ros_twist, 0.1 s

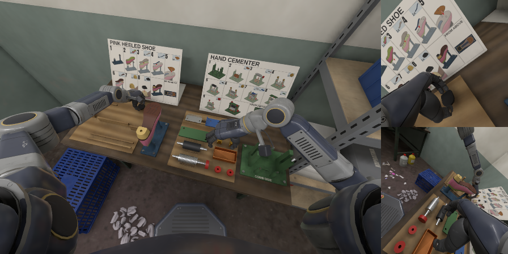R 362 -119 170, 0 0 -100, 17 98 0, 65, tips 15 7 124, 24 86 125, 6 87 125, -10 40 66, -21 39 59. L 672 283 41, 3 -1 -100, -97 24 -3, 35, tips 15 -22 124, 24 -71 125, 6 -72 125, -10 -40 66, -22 -39 60. Base. Head 0 57. Camera 104 0 696, 54 0 -84, 0 -100 0

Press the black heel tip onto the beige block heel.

right_twist: {linear: {x: 0.000, y: 0.000, z: 0.000}, angular: {x: 0.00, y: 0.00, z: 0.00}}
right_gripper: {position: 0.066}
right_thumb: {thumb_x: 0.000, thumb_y: 0.000, thumb_z: 0.000}
right_index: {index_x: 0.000, index_y: 0.000, index_z: 0.000}
right_middle: {middle_x: 0.000, middle_y: 0.000, middle_z: 0.000}
right_ring: {ring_x: 0.000, ring_y: 0.000, ring_z: 0.000}
right_little: {little_x: 0.000, little_y: 0.000, little_z: 0.000}
left_twist: {linear: {x: 0.000, y: 0.000, z: 0.000}, angular: {x: 0.00, y: 0.00, z: 0.00}}
left_gripper: {position: 0.030}
left_thumb: {thumb_x: 0.001, thumb_y: -0.053, thumb_z: 0.001}
left_index: {index_x: 0.000, index_y: 0.027, index_z: 0.001}
left_middle: {middle_x: 0.000, middle_y: 0.035, middle_z: -0.009}
left_ring: {ring_x: 0.000, ring_y: 0.000, ring_z: -0.021}
left_little: {little_x: 0.008, little_y: 0.008, little_z: -0.013}
cmd_vel: {linear: {x: 0.000, y: 0.000}, angular: {z: 0.00}}
head: {pan: 0.00, tilt: 0.00}
